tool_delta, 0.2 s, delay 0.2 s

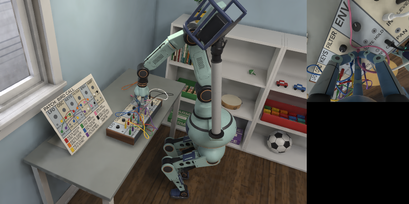R -14 956 1304, -1 100 0, 95 0 -32, 2, tips 0 -9 147, 9 5 146, -8 5 147. Base. Camera 1787, 4 58 81, 100 -7 0

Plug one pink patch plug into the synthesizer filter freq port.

R500500493500500500510t500493499i505503499m495503500 B500500500
